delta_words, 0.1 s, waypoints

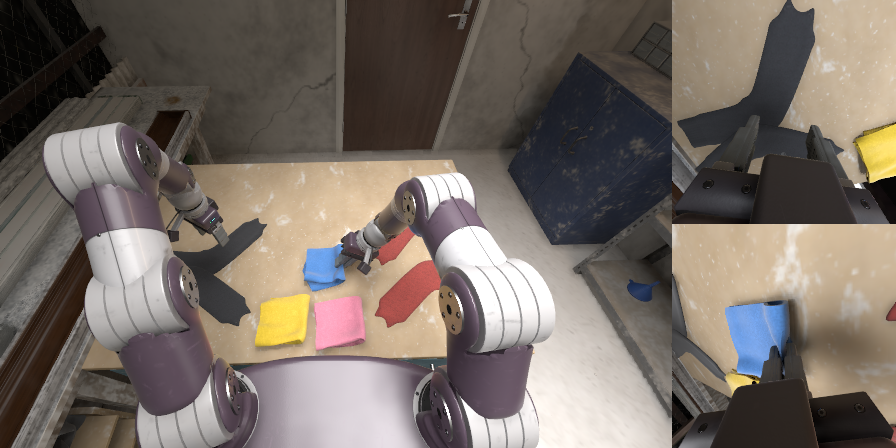R 15 745 435, -53 85 0, 85 53 0, 8. L -335 641 462, 0 100 8, 87 4 -49, 62. Base. Head 0 52. Camera 1599, 0 79 62, 100 0 0

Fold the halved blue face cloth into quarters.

R up 1 tipaway 0 close 4 L right 0 B500499500 E499501
